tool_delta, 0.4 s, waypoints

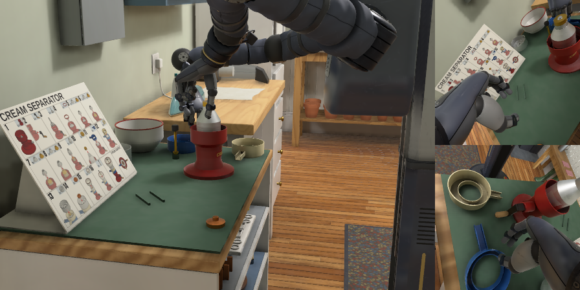R -75 423 1704, -14 96 22, 49 26 -83, 21, tips 15 29 124, 23 64 125, 6 65 125, -10 40 65, -22 39 59. L -45 269 1241, 0 100 0, 79 0 -61, 39, tips 15 -19 124, 23 -74 125, 6 -74 125, -10 -41 66, -21 -40 59. Base. Camera 517, 0 27 96, 100 0 0

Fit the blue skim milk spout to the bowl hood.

R491499504502497487501t500500500i500500499m500500500r500500500l500500500 L500500500500500500501t500499500i500500500m500500500r500500500l500500500 B500500500
